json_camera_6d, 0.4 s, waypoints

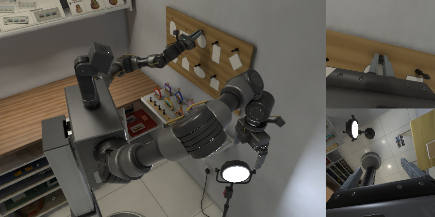R 290 153 888, 3 77 64, 37 58 -72, 110. L 206 -438 1479, 77 -61 20, 57 51 -65, 13. Base. Camera 1209, -3 -77 -63
{"right": {"position": [0.290, 0.153, 0.888], "rotation": [0.928, -0.255, 0.271, 0.371, 0.583, -0.723], "gripper": 0.110}, "left": {"position": [0.206, -0.438, 1.479], "rotation": [-0.295, -0.609, -0.737, 0.570, 0.507, -0.647], "gripper": 0.013}, "base": [0.000, 0.000, 0.000]}

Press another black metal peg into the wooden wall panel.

{"right": {"position": [0.290, 0.153, 0.889], "rotation": [0.928, -0.255, 0.271, 0.371, 0.583, -0.723], "gripper": 0.110}, "left": {"position": [0.207, -0.438, 1.480], "rotation": [-0.286, -0.613, -0.736, 0.569, 0.510, -0.646], "gripper": 0.028}, "base": [0.000, 0.000, 0.001]}
